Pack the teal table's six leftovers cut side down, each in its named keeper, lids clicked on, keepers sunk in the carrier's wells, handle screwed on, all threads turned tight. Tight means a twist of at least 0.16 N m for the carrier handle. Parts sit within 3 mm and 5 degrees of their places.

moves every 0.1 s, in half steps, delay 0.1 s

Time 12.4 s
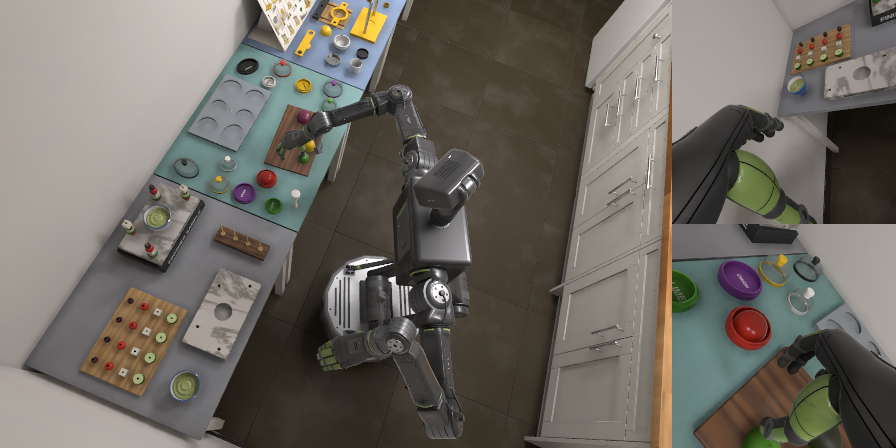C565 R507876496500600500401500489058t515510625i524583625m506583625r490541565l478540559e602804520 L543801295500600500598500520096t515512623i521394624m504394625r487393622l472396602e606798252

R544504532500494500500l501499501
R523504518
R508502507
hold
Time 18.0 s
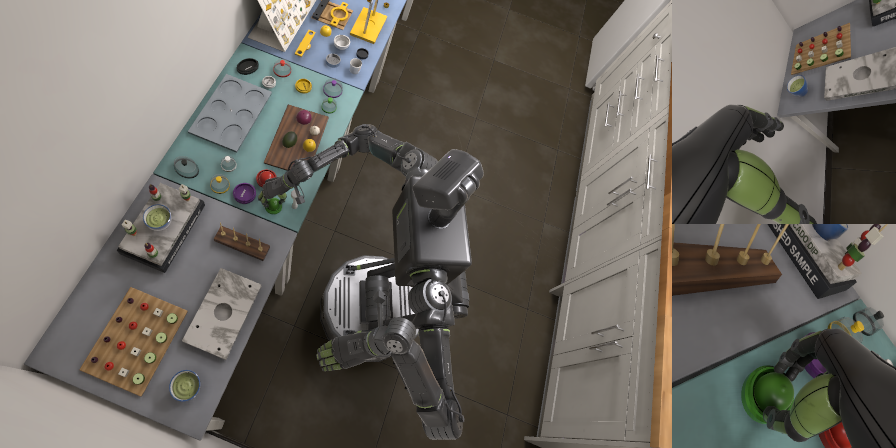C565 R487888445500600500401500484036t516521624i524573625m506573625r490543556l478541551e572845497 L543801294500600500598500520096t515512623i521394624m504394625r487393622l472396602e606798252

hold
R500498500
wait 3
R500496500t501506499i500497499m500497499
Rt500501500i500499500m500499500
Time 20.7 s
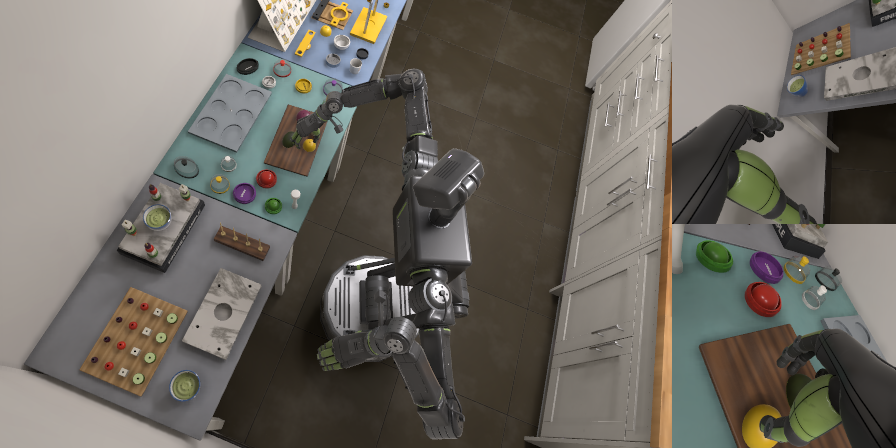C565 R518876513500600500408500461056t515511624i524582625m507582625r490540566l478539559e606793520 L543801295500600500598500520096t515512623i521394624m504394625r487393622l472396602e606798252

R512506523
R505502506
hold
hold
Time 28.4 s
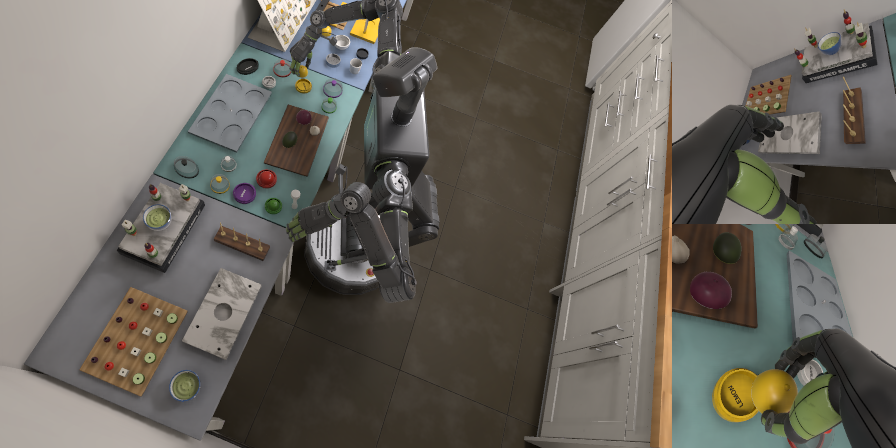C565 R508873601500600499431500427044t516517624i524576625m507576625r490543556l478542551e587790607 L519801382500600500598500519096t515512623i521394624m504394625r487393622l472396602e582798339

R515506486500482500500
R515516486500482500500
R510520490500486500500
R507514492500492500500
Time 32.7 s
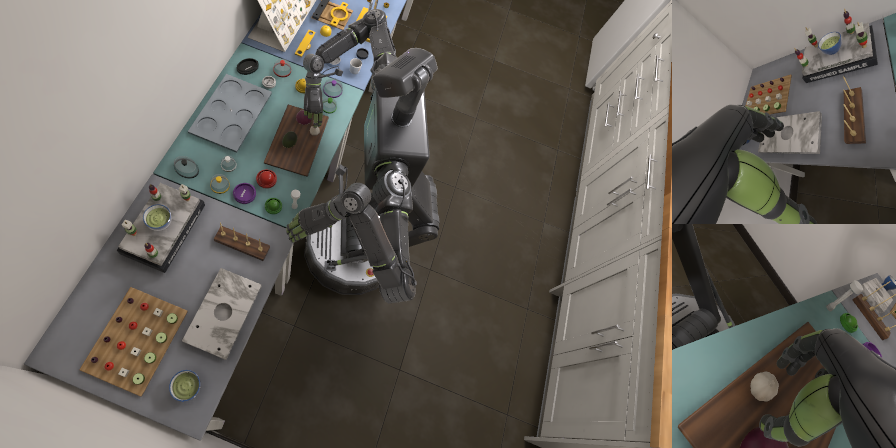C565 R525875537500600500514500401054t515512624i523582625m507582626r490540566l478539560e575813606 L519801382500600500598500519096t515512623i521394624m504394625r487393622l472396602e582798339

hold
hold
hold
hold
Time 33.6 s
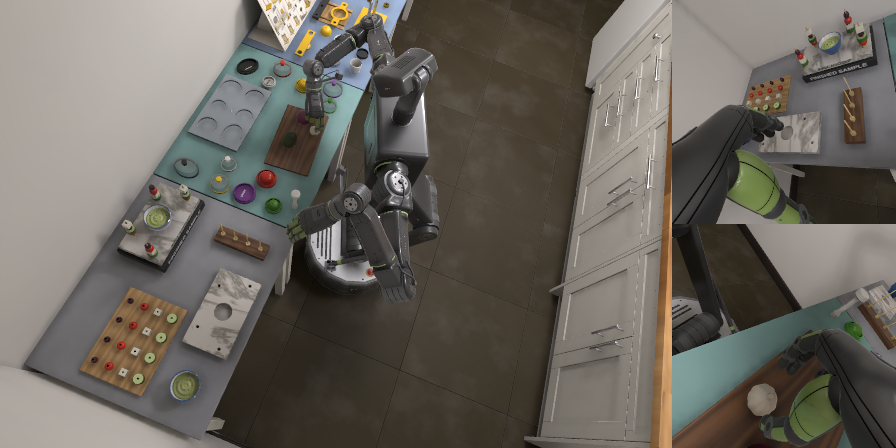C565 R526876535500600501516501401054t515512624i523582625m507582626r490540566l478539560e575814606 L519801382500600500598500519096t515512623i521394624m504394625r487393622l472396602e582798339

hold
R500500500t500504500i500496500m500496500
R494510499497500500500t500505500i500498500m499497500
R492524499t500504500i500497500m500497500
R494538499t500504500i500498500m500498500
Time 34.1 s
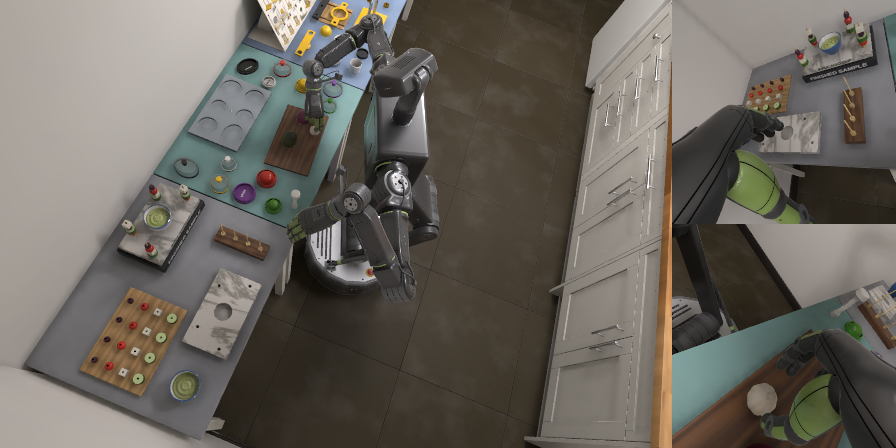C565 R525878535500600499516499401048t515515624i523579625m506579626r490540566l478539560e574816605 L519801382500600500598500519096t515512623i521394624m504394625r487393622l472396602e582798339

R497546500t500499500i501500500m500499500
R500542500t500499500i500499500
R500528500
R500514500
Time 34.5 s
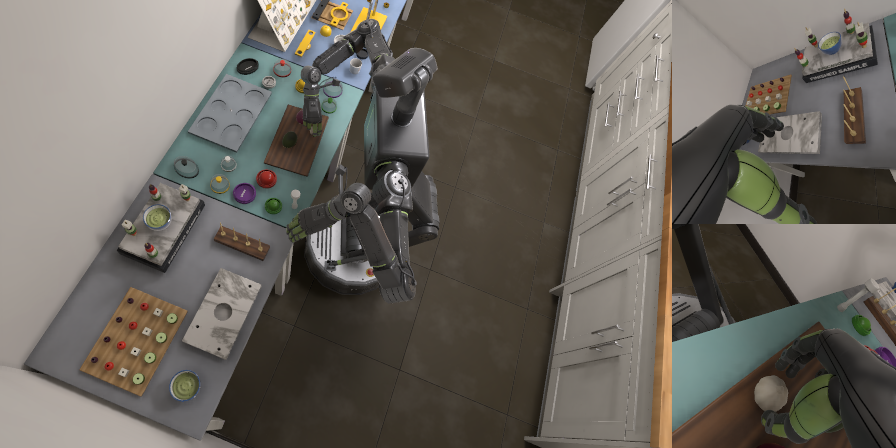C565 R524887535500600499516499401047t515516624i524578625m506578626r490540566l478539560e573821604 L519801382500600500598500519096t515512623i521394624m504394625r487393622l472396602e582798339

hold
hold
hold
Rt500505500i500495500m500495500
R501500502500498500500
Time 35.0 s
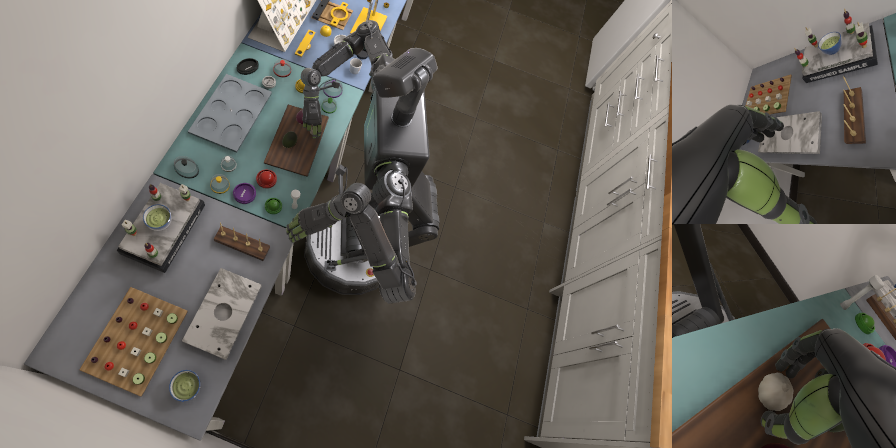C565 R524888535500600499516499401045t515516624i523577625m506577626r490540566l478539560e573821604 L519801382500600500598500519096t515512623i521394624m504394625r487393622l472396602e582798339

Rt500505500i500495500m500494500
R500500500t500504500i500495500m500494500
Rt500499500i500495500m500494500
Rt500502499i500499499m500499499
Rt500508498i500499499m500498498r500500499l501500499
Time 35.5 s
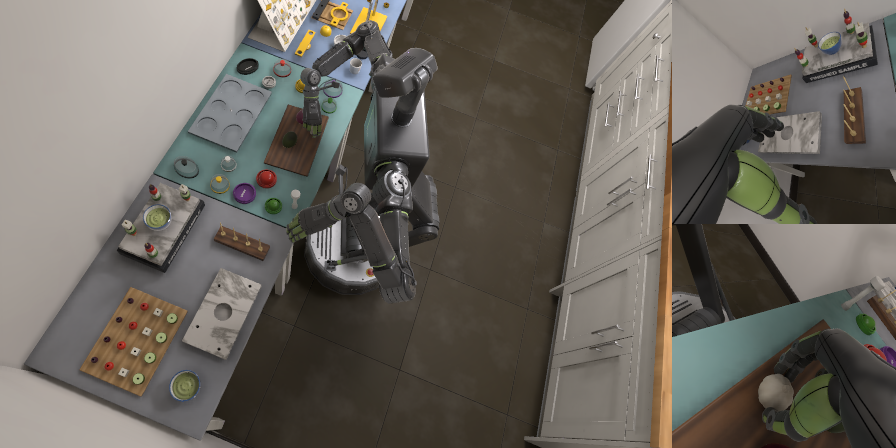C565 R524888535500600499517499401037t515518625i524570626m506570626r490540566l478539560e573821604 L519801382500600500598500519096t515512623i521394624m504394625r487393622l472396602e582798339

Rt501514497i500498499m500498498r500500497l501500497
Rt501513498i500496499m500495498
Rt501511499i499495500r500500497
Rm500494499r500500497l501501497
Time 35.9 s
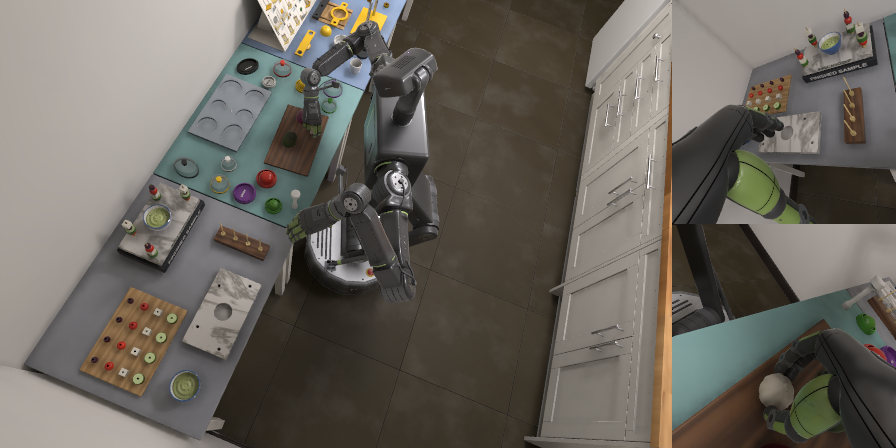C565 R524888535500600499517499401034t515522624i524572625m506571625r490540563l479539557e573821604 L519801382500600500598500519096t515512623i521394624m504394625r487393622l472396602e582798339

R500494500i499494499
R498476504500504500500r500500497
R490454513501510502500r500500497l500500498
R473444533501518502500
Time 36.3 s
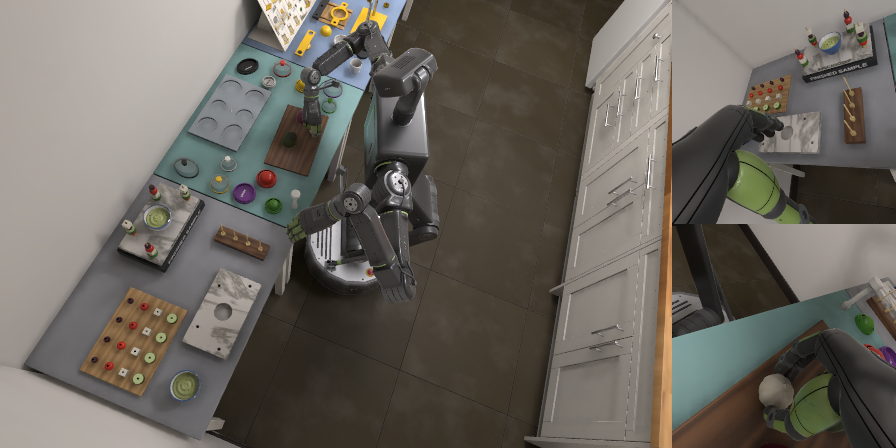C565 R524885536500600499515499401034t515522624i523571625m506571625r490540560l479540554e574818605 L519801382500600500598500519096t515512623i521394624m504394625r487393622l472396602e582798339

R455446554500524500500r500501497l500500498
R443462571500528500500
R436478578500528500500
R433490581500528500500r499501499l500501499
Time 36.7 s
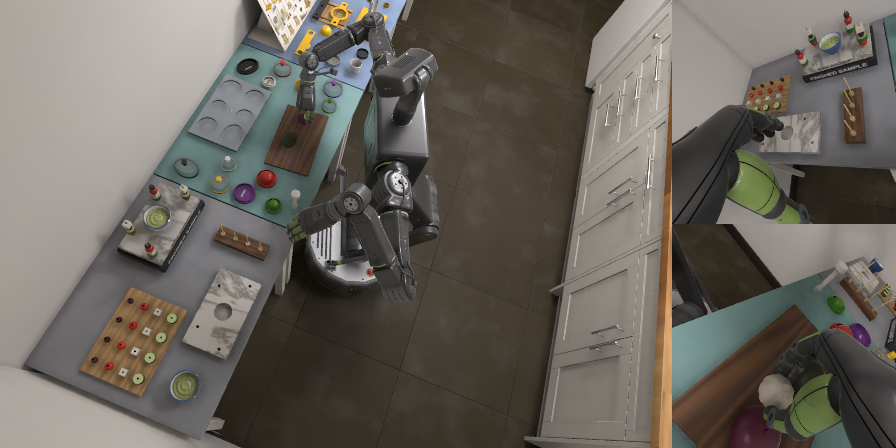C565 R514875548499600500496500400034t515522624i523571625m506571625r490541557l479540552e576811606 L519801382500600500598500519096t515512623i521394624m504394625r487393622l472396602e582798339

R433496581500526500500
R434500582501526502500
R434500582503526500500r500502499l500501499
R435500579503528500500
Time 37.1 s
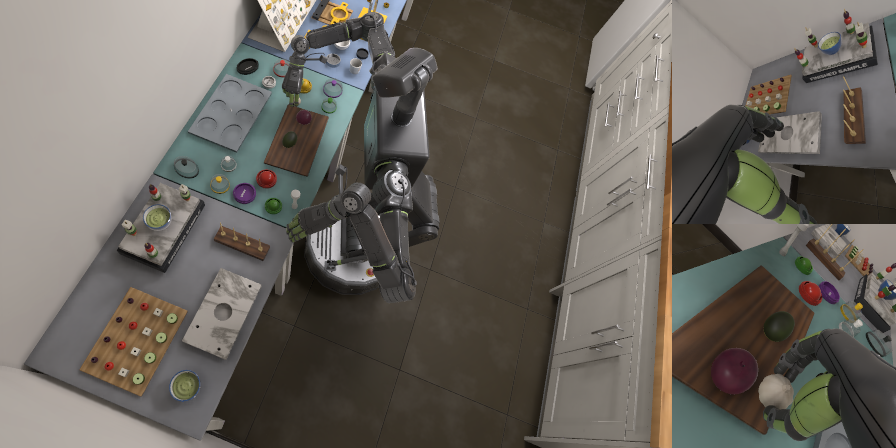C565 R500874566500600499476499403034t515522624i523571625m506571625r490542557l479541551e573815605 L519801382500600500598500519096t515512623i521394624m504394625r487393622l472396602e582798339

R435500579501528502500
R433500581501526502500
R433500581503526500500
R433502581503528500500e451518482
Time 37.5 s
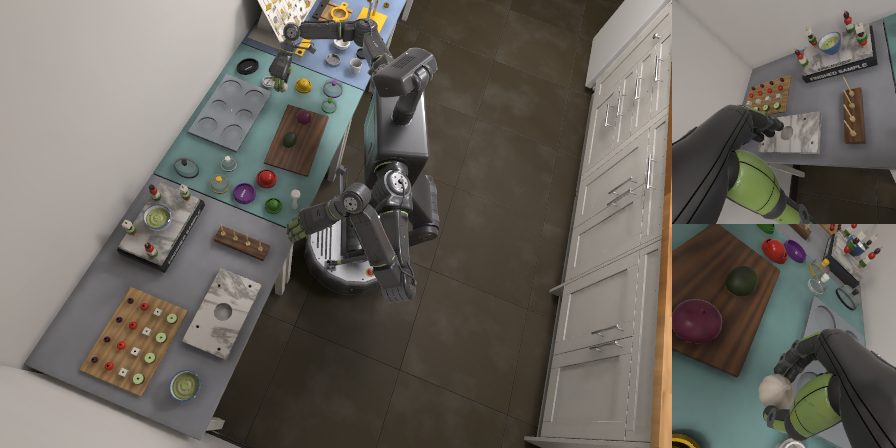C565 R485875583500600499457499410034t515522624i523571625m506571625r490543556l478542551e565821602 L519801382500600500598500519096t515512623i521394624m504394625r487393622l472396602e582798339

R436504578503526500500
R448508564504520502500
R464512545503512500500
R482508523501506502500
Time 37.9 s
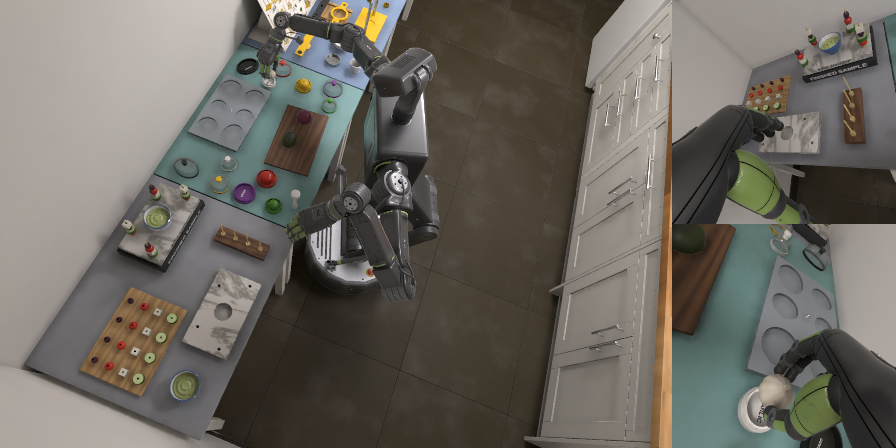C565 R473877598500600500443500418034t515522624i523571625m506571625r490543556l478542551e554824598 L518801382500600500598500519096t515512623i521394624m504394625r487393622l472396602e582798339

hold
hold
hold
hold
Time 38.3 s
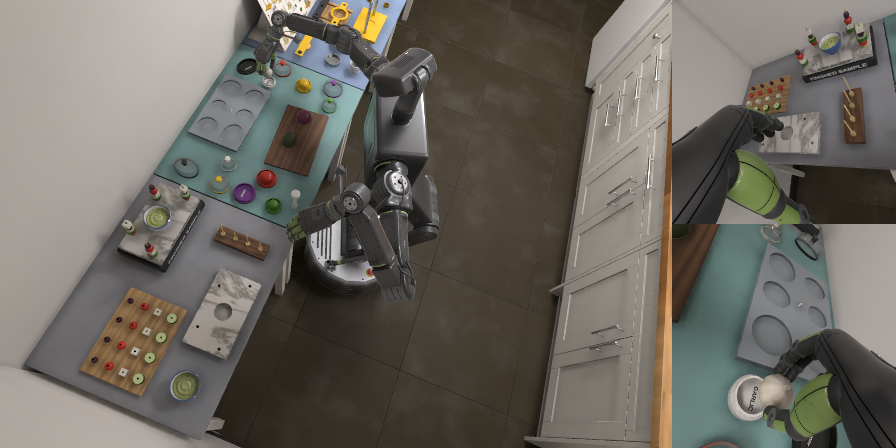C565 R471877600499600500441499419034t515522624i523571625m506571625r490543556l478542551e553824597 L518801382500600500598500519096t515512623i521394624m504394625r487393622l472396602e582798339

hold
hold
R502496499
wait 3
R507508492
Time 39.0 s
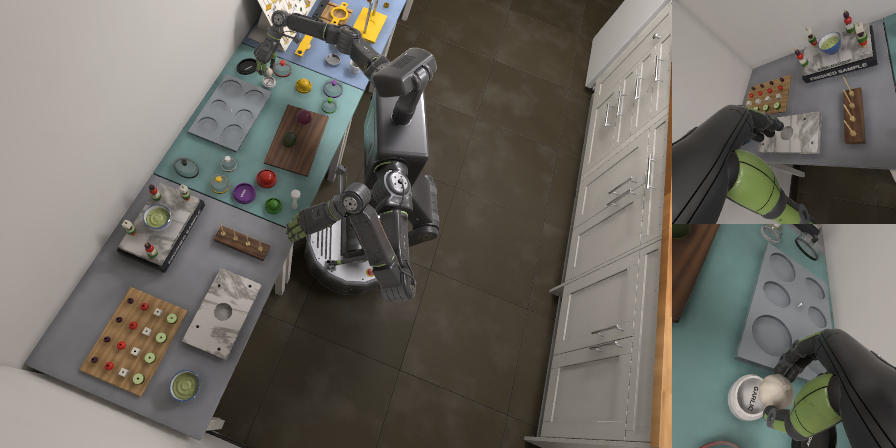C565 R472877600499600500441500419034t515522624i523571625m506571625r490543556l478542551e553824597 L518801382500600500598500519096t515512623i521394624m504394625r487393622l472396602e582798339

R513520488502500499500
R511534492
R505540496
R502536499
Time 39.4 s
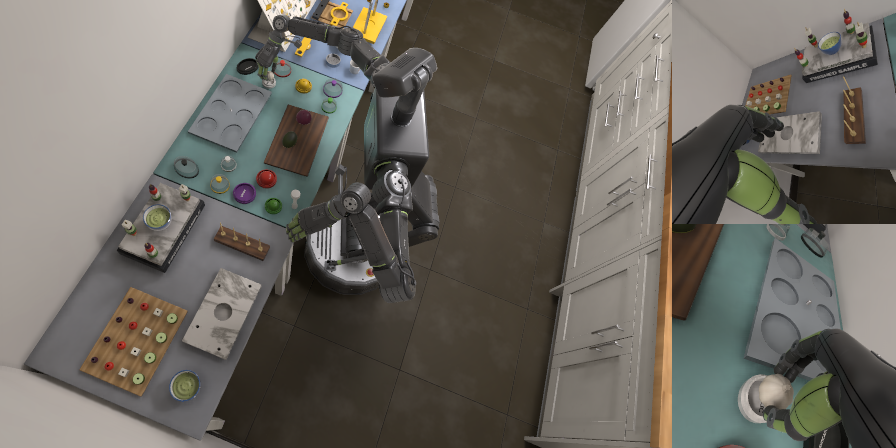C565 R473884598500600501441500419034t515522624i523571625m506571625r490543556l478542551e555827597 L519801382500600500598500519096t515512623i521394624m504394625r487393622l472396602e582798339

R502526499
R502512499
R502502499
hold
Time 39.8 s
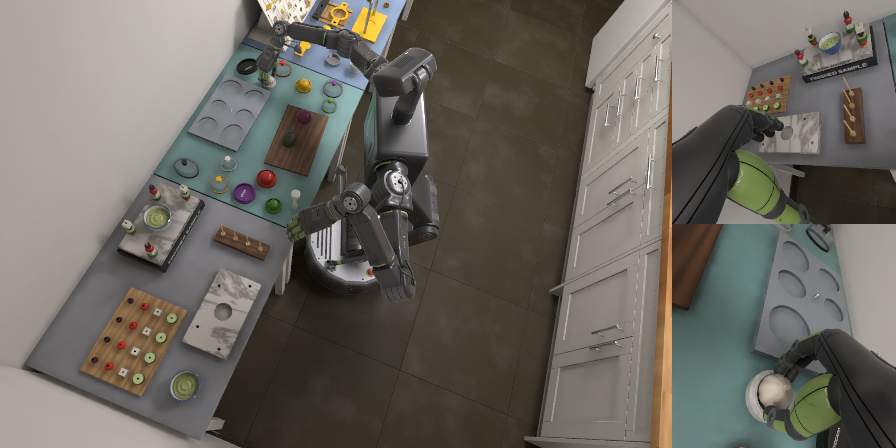C565 R473888598500600501441500419034t515522624i523571625m506571625r490543556l478542551e554828596 L518801382500600500598500519096t515512623i521394624m504394625r487393622l472396602e582798339

hold
Rt500505499i500498500m500498499
R500496500500498500500t500501500i500499500m500499500
Rt500498500i500502500m500502500
R502492499t500496500i500504500m500504500
R510478490t500490500i500511500m500512500r500499502l500499501
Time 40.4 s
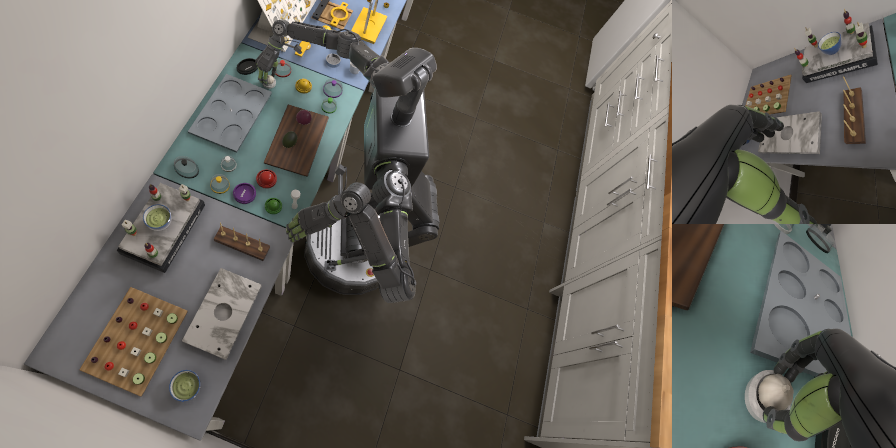C565 R473888598500600500442500418037t515520625i524572625m506572626r490543556l478542551e554828596 L518801382500600500598500519096t515512623i521394624m504394625r487393622l472396602e582798339

R522464479t500484500i500517500m500518500r500497503l501498505
R540462457t500487500i500513500m500514500r500499505l500499504
R556466438r500499503l501498504
R565474426t500498500i500502500m500501500r500501505l500499504
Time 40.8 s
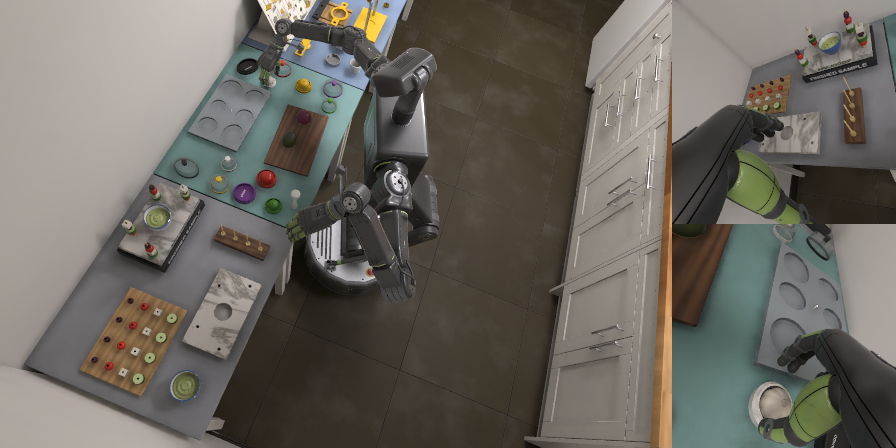C565 R479881592500600501442501419068t515505625i524588626m507589626r490541560l478540555e566823602 L518801382500600500598500519096t515512623i521394624m504394625r487393622l472396602e582798339

R568480424497502500500r500499505l501499504
R568486424r500499505l500501503
R568488424l500500502
R568488424l500500501
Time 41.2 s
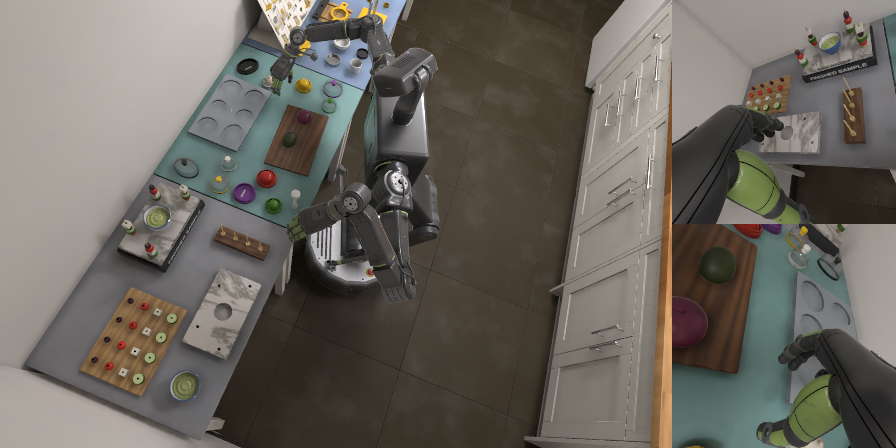C565 R493878576500600501441501419069t515504625i524589626m507589626r490540565l479539559e578809607 L519801382500600500598500519096t515512623i521394624m504394625r487393622l472396602e582798339

R566490425
R565492426497500500500
R561494429
R551500441
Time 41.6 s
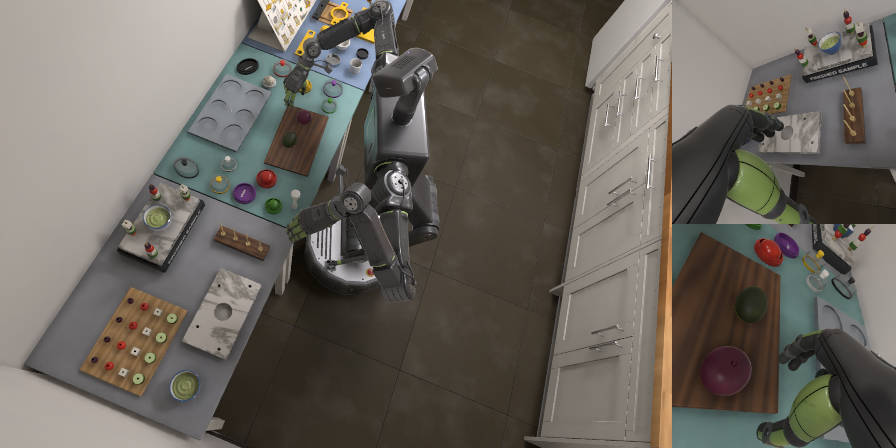C565 R507876560499600501441500419069t515504625i524589626m507589626r490540566l478539559e583796607 L519801382500600500598500519096t515512623i521394624m504394625r487393622l472396602e582798339

R536506458
R519506478
hold
hold
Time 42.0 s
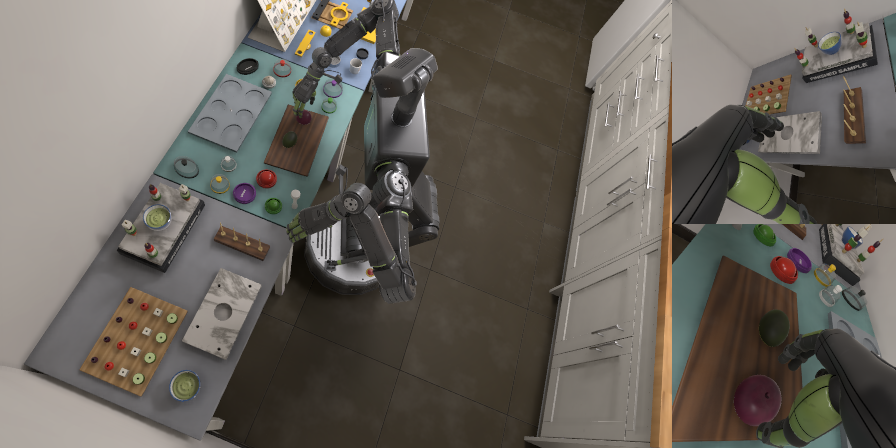C565 R514877552499600500441500419069t515504625i524589626m507589626r490540566l478539559e583794607 L519801382500600500598500519096t515512623i521394624m504394625r487393622l472396602e582798339

hold
hold
hold
R498500501
hold
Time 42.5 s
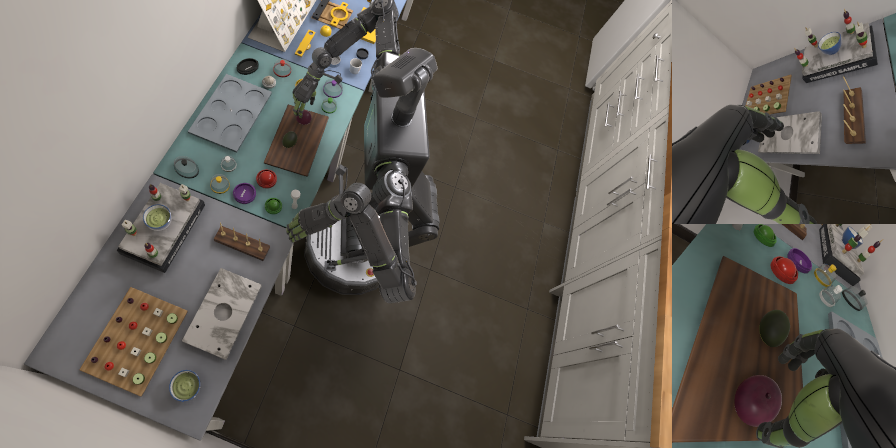C565 R513877553499600500441500419069t515504625i524589626m507589626r490540566l478539559e583794607 L519801382500600500598500519096t515512623i521394624m504394625r487393622l472396602e582798339

hold
hold
R498512501
R497526502500500497500
R497540502
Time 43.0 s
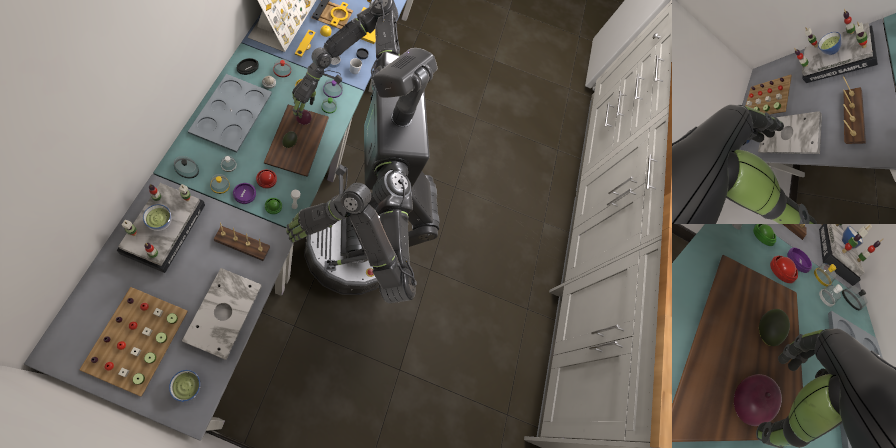C565 R513879553500600500441500419069t515504625i524589626m507589626r490540566l478539559e583797607 L519801382500600500598500519096t515512623i521394624m504394625r487393622l472396602e582798339

R498546501500500500500
R500540500
R501528502
R500514500
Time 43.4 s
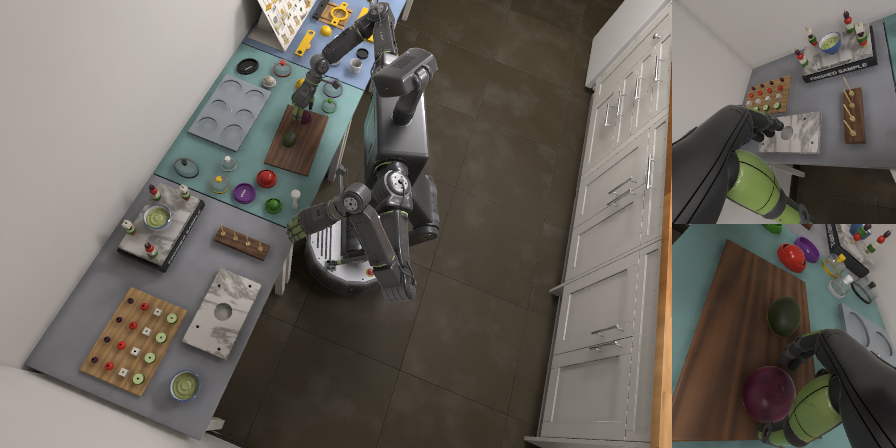C565 R513888553500600500441500419069t515504625i524589626m507589626r490540566l478539559e581803607 L519801382500600500598500519096t515512623i521394624m504394625r487393622l472396602e582798339

hold
hold
R500498500
Rt500503500i500496500m500495500
hold
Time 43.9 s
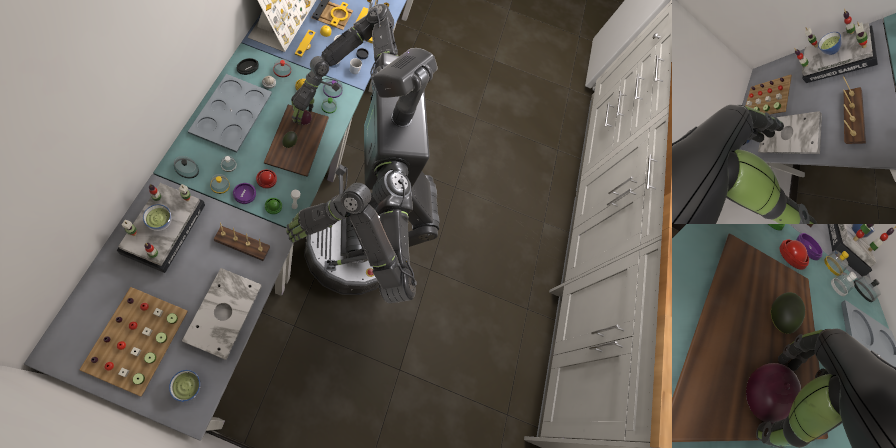C565 R513889553500600500441500419068t515505625i524588626m507588626r490540566l478539559e581804607 L519801382500600500598500519096t515512623i521394624m504394625r487393622l472396602e582798339

Rt500503500i500496500m500495500
R502498499500498500500t500503500i500496500m500495500
Rt500503500i500495500m500495500
Rt500503500m500498500
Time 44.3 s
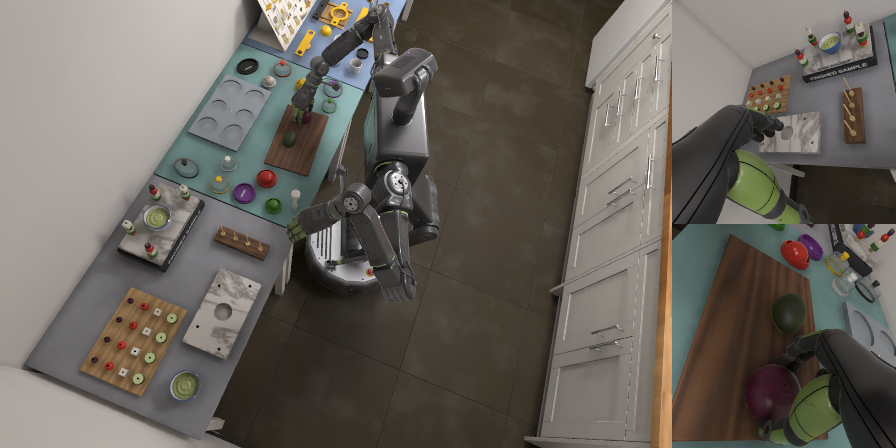C565 R513889553500600500442500419060t515507625i524583626m506582626r490540566l478539559e581804607 L519801382500600500598500519096t515512623i521394624m504394625r487393622l472396602e582798339

Rt500499500i500500499
R500498500t500504500i500499500m500498499r500500499
Rt500509500i500497500m500495499r500500497l501501498
Rt501513499i499495500m500494498
Ri499495500m500494499r500500497l501501497
Ri499493500m500493499r500500497
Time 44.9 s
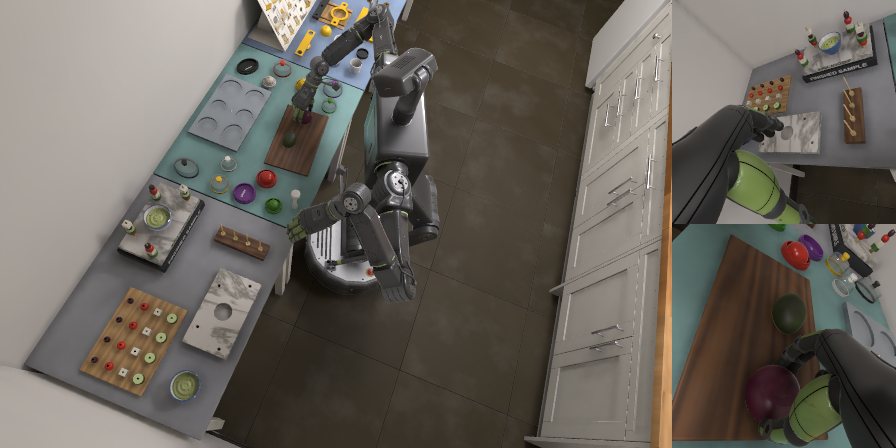C565 R513889553500600500442500419058t515509625i524582625m506582625r490540563l479540557e581804607 L519801382500600500598500519096t515512623i521394624m504394625r487393622l472396602e582798339

R499494498r500500497l500500498
R495474494500504500500r500500497l500500498
R491450484500506500500i500494499r500500497l500500498
R479440458500508500500
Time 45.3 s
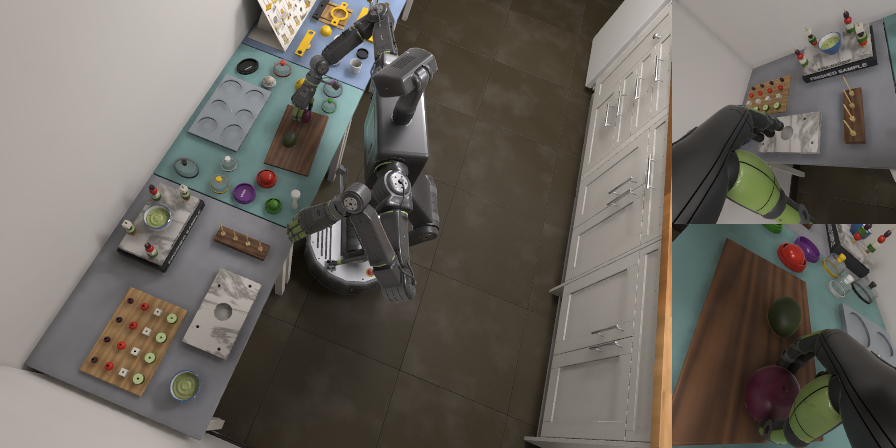C565 R512884551500600500440500420058t515508624i524581626m506581625r490540560l479540555e581802607 L519801382500600500598500519096t515512623i521394624m504394625r487393622l472396602e582798339

R464444432500512500500t500512499r500501497l500501498
R453462415500514500500e458594487
R448480409500514500500e437614473
R444490407500514500500i499495500r499501499l500501498e423616458
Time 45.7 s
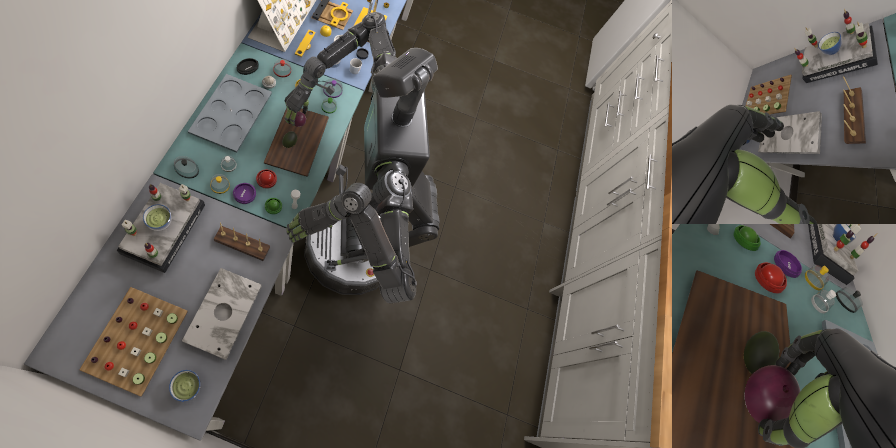C565 R503875535500600500433500426057t515508624i524581625m506581625r490541557l478541553e573819604 L519801382500600500598500519096t515512623i521394624m504394625r487393622l472396602e582797339

R446496405500514500500e415608444
R446498405500514500500e412592434
R446500405500514500500r500502499
R446498405498514501500
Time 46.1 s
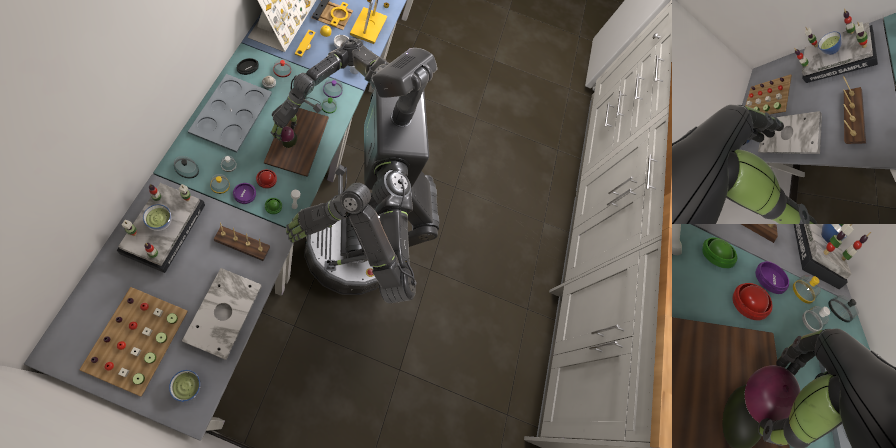C565 R491875514501600500425501434058t515508624i524581625m506581625r490542556l478542551e554840590 L518801382500600500598500519096t515512623i521394624m504394625r487393622l472396602e582798339

R448498404500514503500
R449498406501514502500
R447498407501514502500
R447498407498514501500
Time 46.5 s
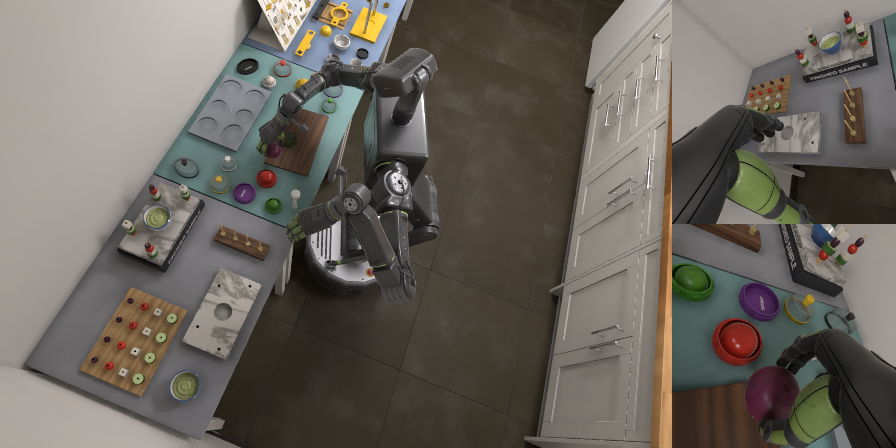C565 R479875493501600501418501443058t515508624i524581625m506581625r490543556l478542551e537849570 L518801382500600500598500519096t515512623i521394624m504394625r487393622l472396602e582798339

R447498407498514501500
R448498409500514503500
R448498409500514503500
R448500409501514502500
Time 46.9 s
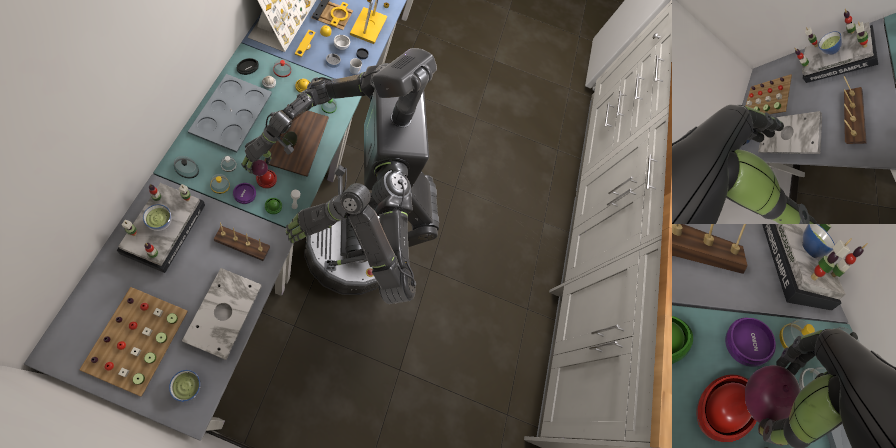C565 R467875473500600500412500452058t515508624i524581625m506581625r490543556l478542551e526850548 L518801382500600500598500519096t515512623i521394624m504394625r487393622l472396602e582797339

R449504413498514501500
R459508429498512501500
R470512450500508503500e483486445
R483508475
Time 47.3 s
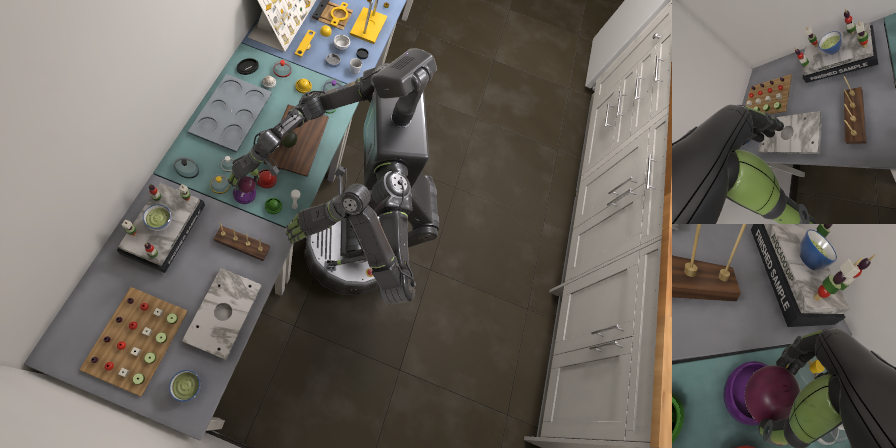C565 R458877456500600501409501459058t515508624i524581625m506581625r490543556l478542551e520847531 L518801381500600500598500519096t515512623i521394624m504394625r487393622l472396602e581797339

hold
hold
hold
hold
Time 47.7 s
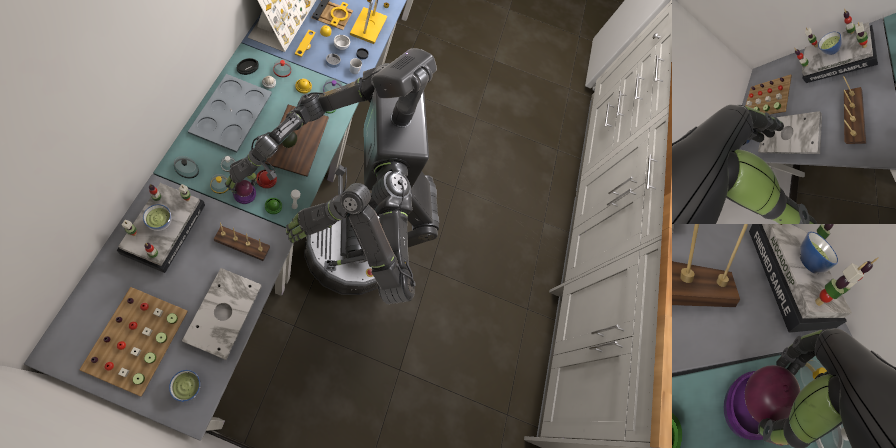C565 R457878456499600500409500459058t515508624i524581625m506581625r490543556l478542551e520847530 L518801382500600500598500519096t515512623i521394624m504394625r487393622l472396602e581797339

hold
R504496502
hold
hold
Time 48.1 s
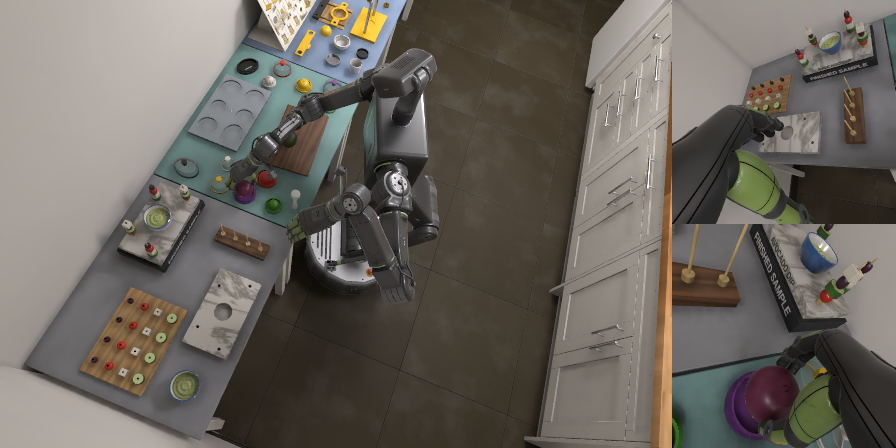C565 R458878456499600500409500459058t515508624i524581625m506581625r490543556l478542551e520847530 L518801382500600500598500519096t515512623i521394624m504394625r487393622l472396602e581798339

hold
R502508506499500498500
R500520510
R499532508
R501538504
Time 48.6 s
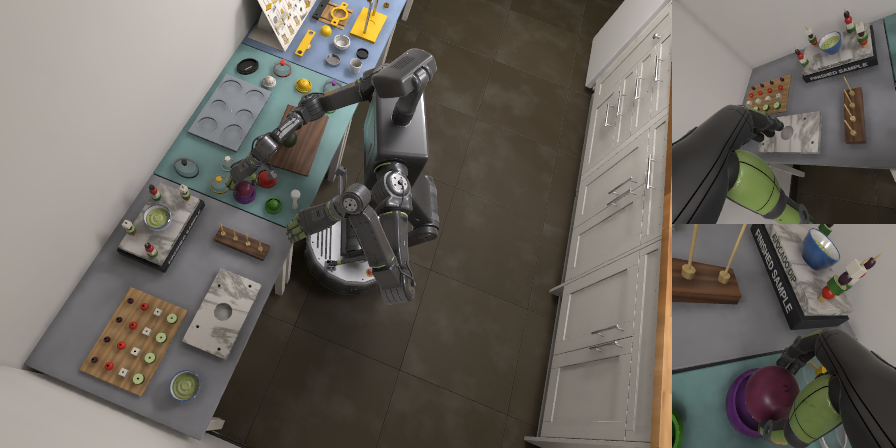C565 R457881457500600500409500459058t515508624i524581625m506581625r490543556l478542551e521849531 L518801382500600500598500519096t515512623i521394624m504394625r487393622l472396602e581797339

R503534500
R503524500
R501510502
hold
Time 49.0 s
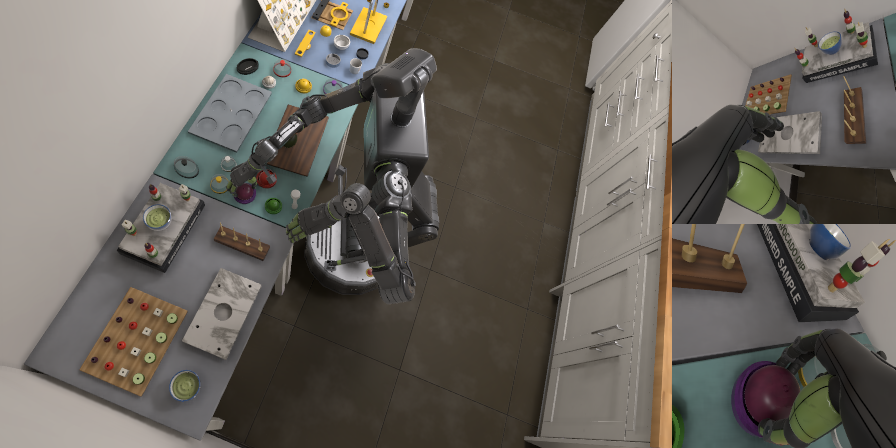C565 R457888457500600500409500459058t515508624i524581625m506581625r490543556l478542551e523851530 L518801382500600500598500519096t515512623i521394624m504394625r487393622l472396602e581798339

hold
hold
Rt500506500i500497500m500497500
R502496503500498500500t500501500i500499500m500499500
Rt500498500i500502500m500502500
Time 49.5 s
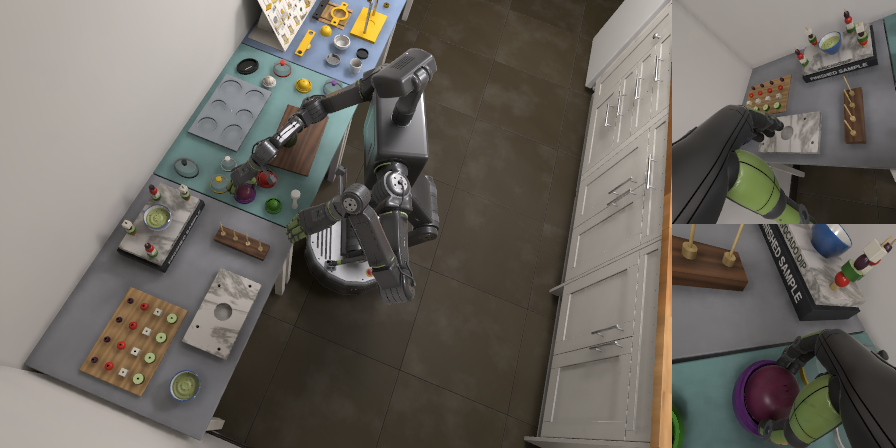C565 R457888457500600500409500459059t515507624i524582626m506581626r490543556l478542551e523851531 L518801382500600500598500519096t515512623i521394624m504394625r487393622l472396602e581798339

R502492503500500500500t500496500i500504500m500504500
R507472510500506500500t500496500i500505500m500505500
R514454522500514500500t500499500i500504500m500505500r500499502l500499501
R532450549500522500500r500497503l501497503
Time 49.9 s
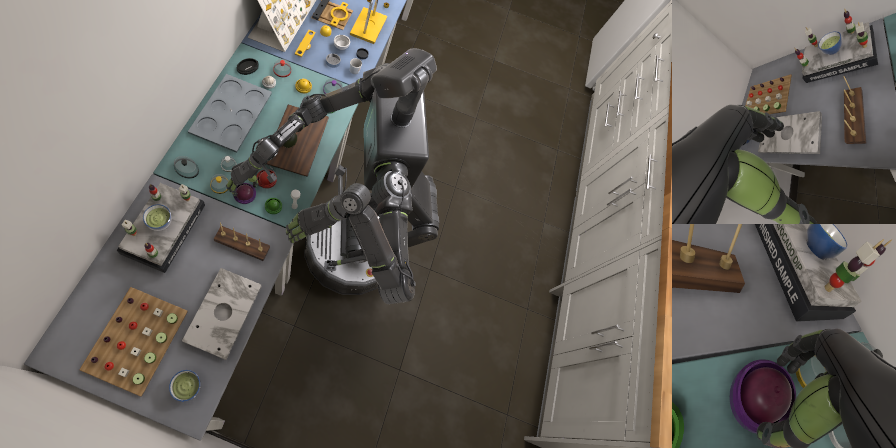C565 R458883459500600500407500463067t515504624i524586626m507586626r490543556l478542551e522850532 L518801382500600500598500519096t515512623i521394624m504394625r487393622l472396602e581797339

R550458573500530500500t500502500r500499505l500499504
R558470587500534500500r500499503l500499503
R560482593502534499500r500501505l500501504e531518561
R560490593502532499500r500499505l501499504e534516562
